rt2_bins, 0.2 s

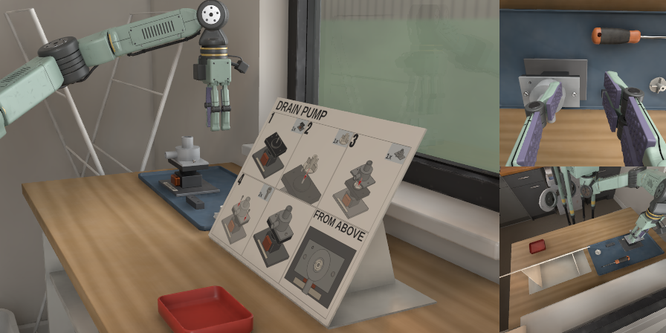R 800 -30 179, 1 0 -100, -20 -98 0, 50. Base. Camera -21 -1272 403, 58 78 -22, 80 -60 0

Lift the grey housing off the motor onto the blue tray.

0 116 154 128 129 129 127 149 128 128 128
